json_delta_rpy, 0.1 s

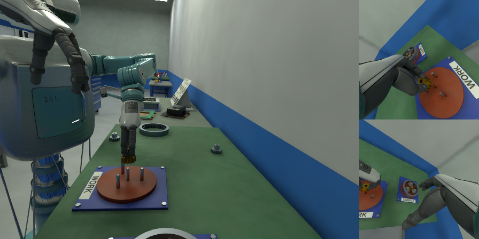R 519 -268 1190, 0 0 -100, 100 0 0, 96, tips 15 -12 123, 24 105 124, 6 106 125. L 541 -98 995, 0 0 -100, -65 76 0, 15, tips 15 -30 124, 24 -59 126, 6 -61 126. Base. Camera 857 -493 1231, -37 89 -27, 91 41 7

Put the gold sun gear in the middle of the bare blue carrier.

{"left": {"position": {"x": 0.1, "y": -1.1, "z": -3.8}, "rotation": {"roll": 0.1, "pitch": 0.1, "yaw": -0.2}, "grip": 0.00, "thumb": {"thumb_x": 0.2, "thumb_y": 1.0, "thumb_z": 0.8}}}
